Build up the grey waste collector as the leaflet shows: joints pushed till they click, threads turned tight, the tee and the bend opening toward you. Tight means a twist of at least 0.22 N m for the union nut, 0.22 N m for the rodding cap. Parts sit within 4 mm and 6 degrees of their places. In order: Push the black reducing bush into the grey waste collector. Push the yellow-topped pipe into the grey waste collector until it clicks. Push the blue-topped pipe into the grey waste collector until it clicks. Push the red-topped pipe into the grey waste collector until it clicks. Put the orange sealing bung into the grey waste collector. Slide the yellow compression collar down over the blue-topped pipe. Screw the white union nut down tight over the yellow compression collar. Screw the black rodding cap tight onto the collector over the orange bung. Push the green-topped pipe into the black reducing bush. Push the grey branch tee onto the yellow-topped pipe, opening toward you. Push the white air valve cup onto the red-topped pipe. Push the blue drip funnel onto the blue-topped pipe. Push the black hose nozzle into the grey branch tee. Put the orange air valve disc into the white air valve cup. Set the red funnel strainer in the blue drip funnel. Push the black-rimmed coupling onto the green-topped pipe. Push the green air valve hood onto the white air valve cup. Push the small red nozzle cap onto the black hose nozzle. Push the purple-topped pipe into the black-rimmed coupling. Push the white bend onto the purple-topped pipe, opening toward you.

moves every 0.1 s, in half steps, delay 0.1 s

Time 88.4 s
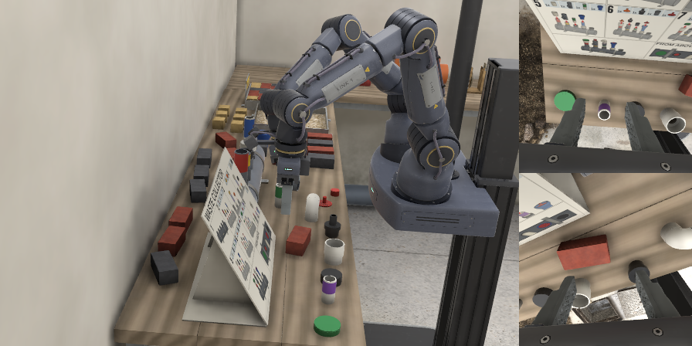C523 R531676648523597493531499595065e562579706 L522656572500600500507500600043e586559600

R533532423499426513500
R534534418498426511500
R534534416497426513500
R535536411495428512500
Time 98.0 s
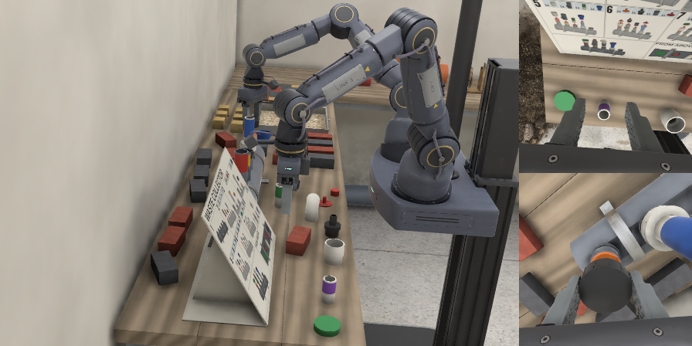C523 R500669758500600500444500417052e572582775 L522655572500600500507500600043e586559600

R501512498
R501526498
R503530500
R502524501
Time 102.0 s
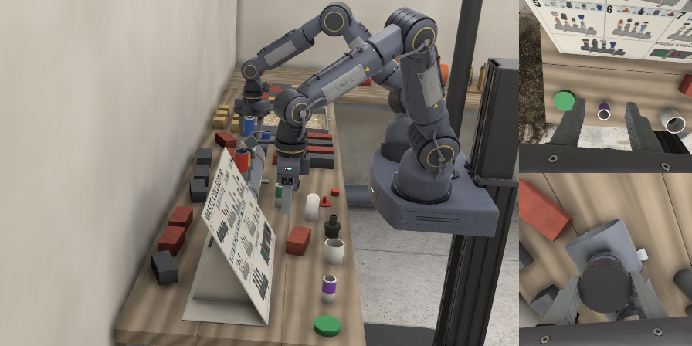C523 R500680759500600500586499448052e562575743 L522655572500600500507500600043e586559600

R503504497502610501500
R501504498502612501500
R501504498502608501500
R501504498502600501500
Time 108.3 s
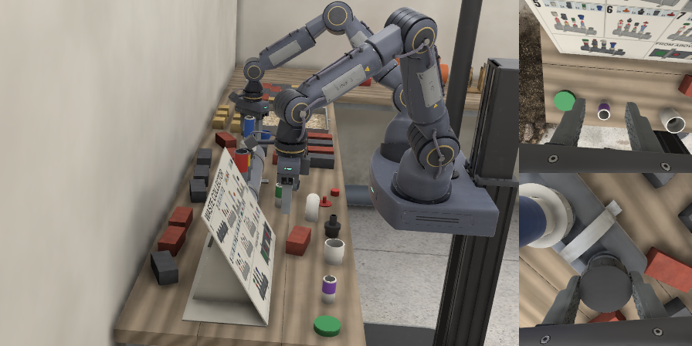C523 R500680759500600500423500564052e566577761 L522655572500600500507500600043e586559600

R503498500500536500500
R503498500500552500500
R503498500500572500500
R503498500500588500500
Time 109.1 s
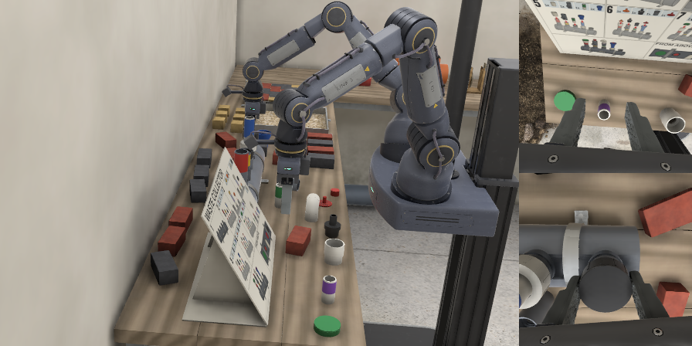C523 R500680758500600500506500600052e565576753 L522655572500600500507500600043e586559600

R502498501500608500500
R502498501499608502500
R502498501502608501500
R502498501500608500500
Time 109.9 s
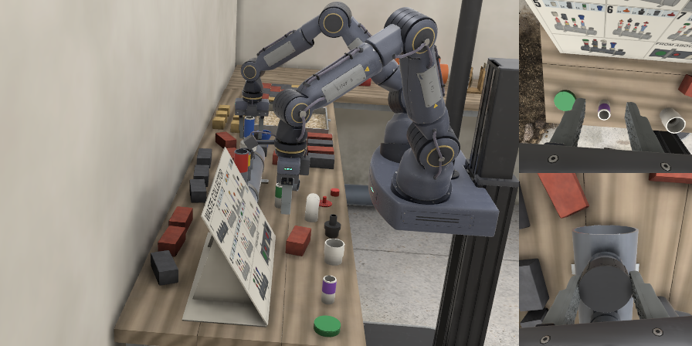C523 R500680758500600500600500492052e561575739 L522655572500600500507500600043e586559600

R503498500502608501500
R503498500502606501500
R503498500502606501500
R503498500502608501500
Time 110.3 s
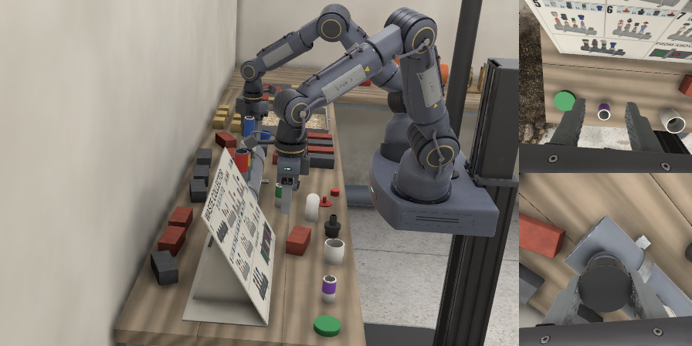C523 R500680758500600500565500424052e559577732 L522655572500600500507500600043e586559600

R503498500502602501500
R503498500502596501500
R503498500500580500500
R503498500500564500500
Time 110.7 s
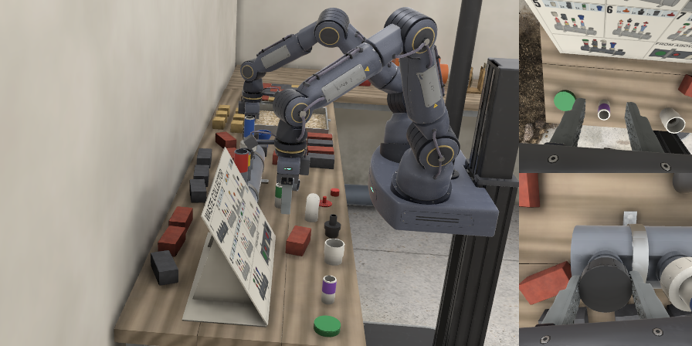C523 R500680759500600500495499400052e558579725 L522655572500600500507500600043e586559600

R503498500500542500500
R503498500500526500513e493514478
hold
R503498500500504500500
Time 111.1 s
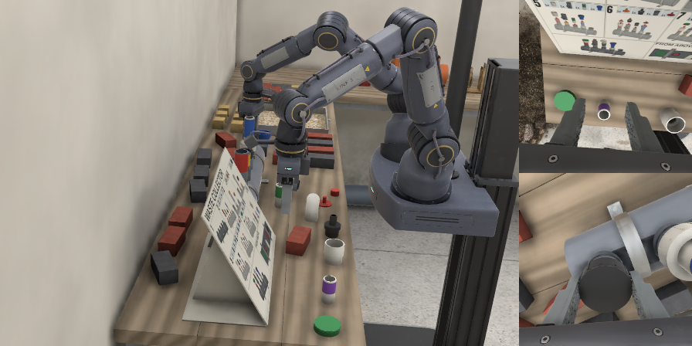C523 R500680759500600499461499408052e556582721 L522655572500600500507500600043e586559600

hold
hold
hold
R502498501500490500500
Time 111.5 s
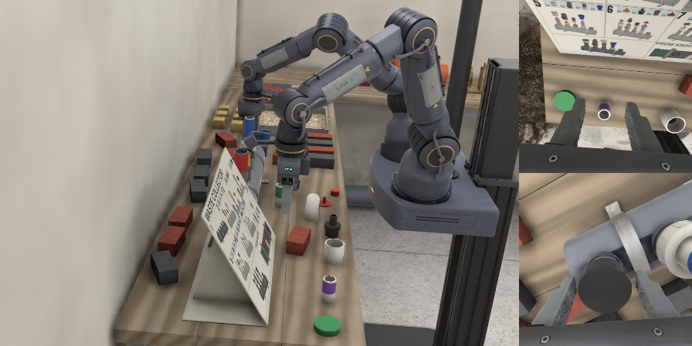C523 R500680758500600499459499409065e556582720 L522655572500600500507500600043e586559600

R502498501500480500500
R503498503502462501500
R504500501502442501500
R503500500500422500500
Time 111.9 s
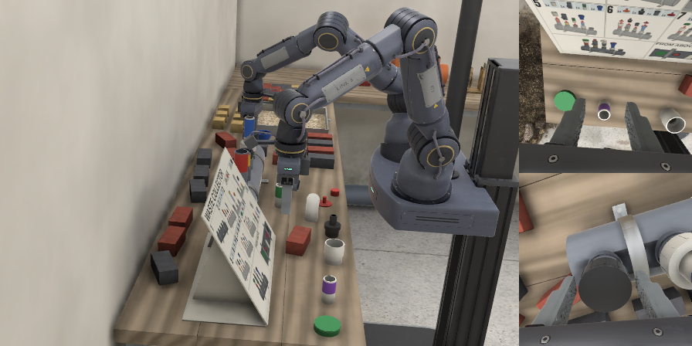C523 R500680759499600500479500402065e557581721 L522655572500600500507500600043e586559600

R502498501500404500500
R502498501500390500500
R502498501500384500500
R502498501500382500500
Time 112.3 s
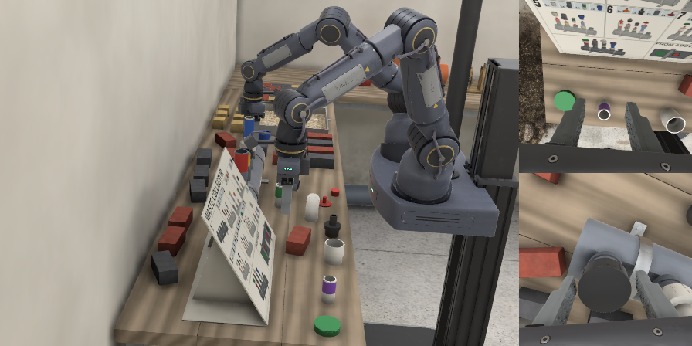C523 R500680758500600500549500413065e559578727 L522655572500600500507500600043e586559600

R502498501500384500500
R502498501500382500500
R502500501500382500500
R502500501500382500500
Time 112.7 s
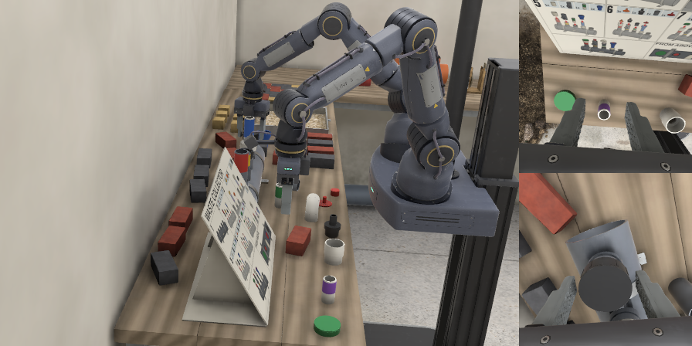C523 R500680758500600500598500481065e561576736 L522655572500600500507500600043e586559600

R504500501500384500500
R504498501500382500500
R503498500500382500500
R502498501500380500500
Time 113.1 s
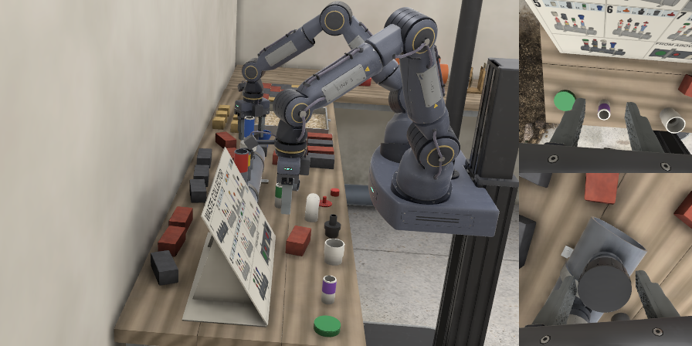C523 R500680758500600500579500561065e562575744 L522655572500600500507500600043e586559600

R502500501500380500500
R502500501500380500500
R503498500500382500500
R503498500500388500500
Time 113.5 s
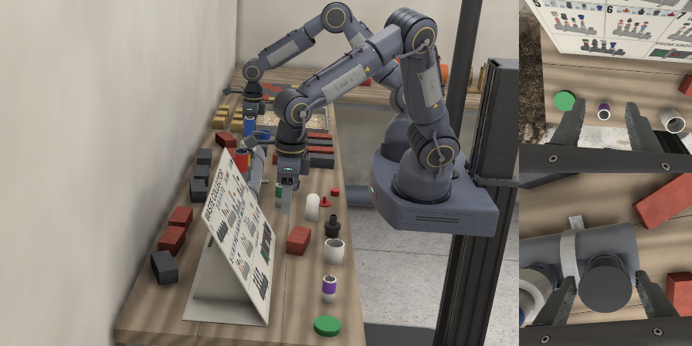C523 R500680759500600500503500600065e564576752 L522655572500600500507500600043e586559600

R503498500500396500500
R502498501502412501500
R502500501502430501500
R503500500500454500500
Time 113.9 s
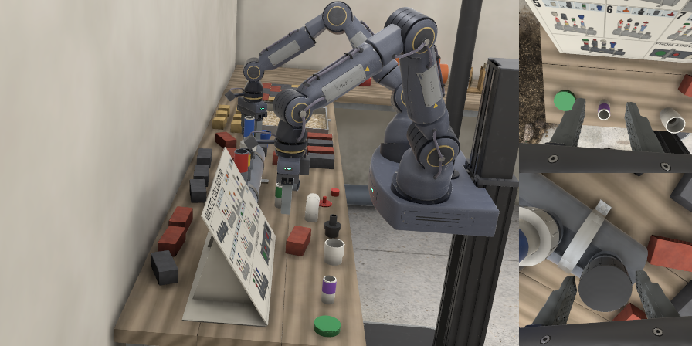C523 R500680759499600500437500578065e566577758 L522655572500600500507500600043e586559600

R503498500500472500460
R502498501500486500460
R502498501500496500460
hold
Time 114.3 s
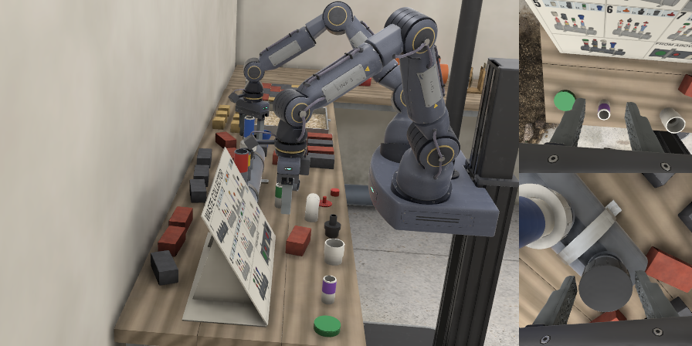C523 R500680759500600500424500564056e566577760 L522655572500600500507500600043e586559600

R501500498500502500460
R501500498500502500490
R501498498500500500490
R503498500500500500490
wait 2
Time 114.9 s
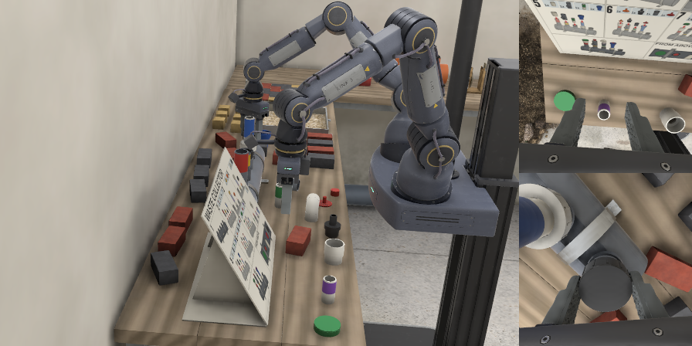C523 R500680759500600500424500565052e566577760 L522655572500600500507500600043e586559600

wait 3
R501500498500508500500
R501500498500518500500
R501500498500534500500
R501500498500552500500
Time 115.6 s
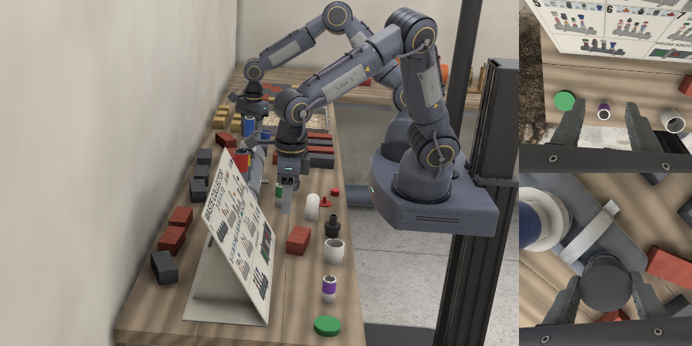C523 R500680759500600500428500569052e566577760 L522655572500600500507500600043e586559600

R501500498500572500500
R503500500500588500500
R502500501500598500500
R502500501500602500500
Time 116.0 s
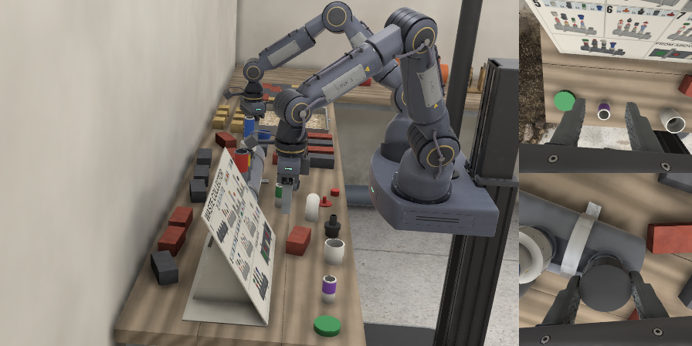C523 R500680759500600500471500596052e565576756 L522655572500600500507500600043e586559600

R502500501499606502500
R502500501499610502500
R502500501500608500500
R502500501499608502500
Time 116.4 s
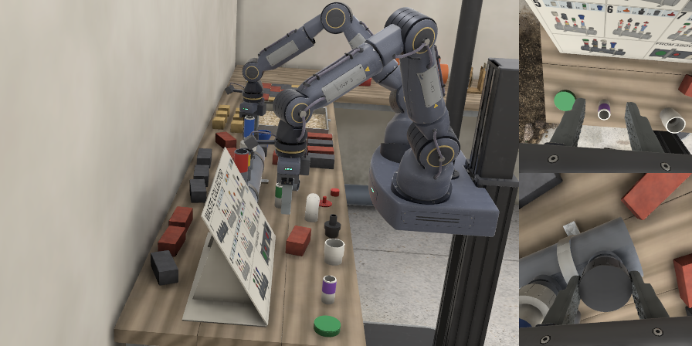C523 R500680758500600500545500589052e563575749 L522655572500600500507500600043e586559600

R502500501499606502500
R502500501500606500500e489504458
R502500501499610502500
R502500501500608503500
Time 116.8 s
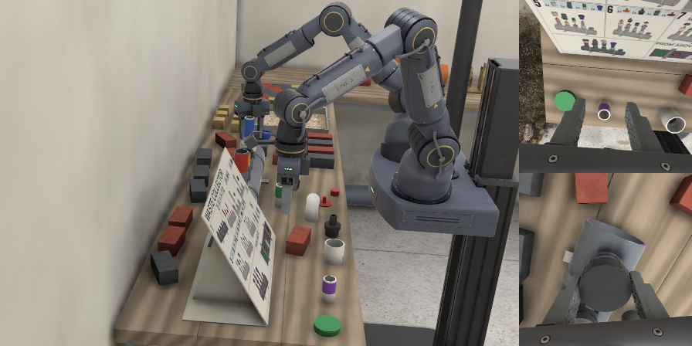C523 R500680758500600500595500531052e562575742 L522655572500600500507500600043e586559600

R502500501502608501500
R502500501502606501500
R503500503502608501500
R503498503502608501500
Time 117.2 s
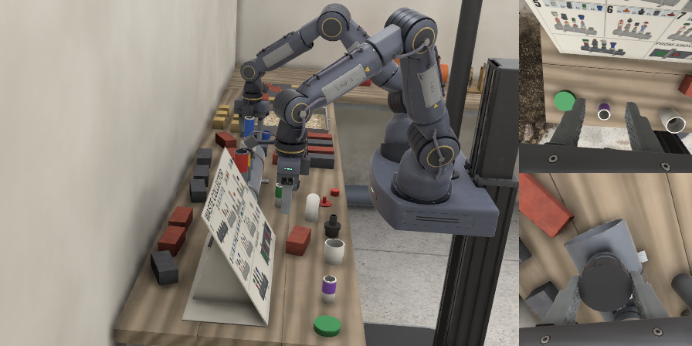C523 R500681758500600500589500454052e560577734 L522655572500600500507500600043e586559600

R504498501502608501500
R504498501502608501500
R504498501502602501500
R504498501500594500500
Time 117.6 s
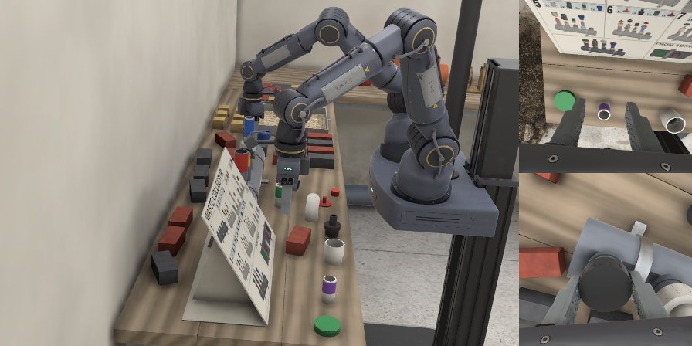C523 R500681758500600499529500404052e558579727 L522655572500600500507500600043e586559600

R503498500500580500500
R503498500500564500500
R503498500500544500500
R503498500500526500513
